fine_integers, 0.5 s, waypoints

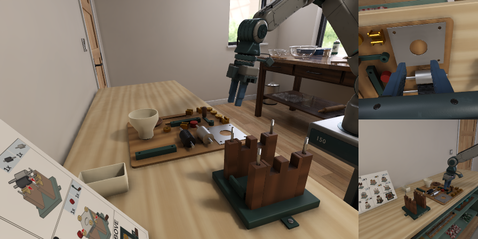R 459 -189 130, 22 0 -98, 3 100 1, 37. Base. Camera 824 374 342, -25 -89 -39, -95 30 -6
45892,-18895,12993,468,29244,48,3679,0,0,0

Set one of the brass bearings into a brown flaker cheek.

43213,-27690,9220,554,29683,-57,3679,0,-1,0
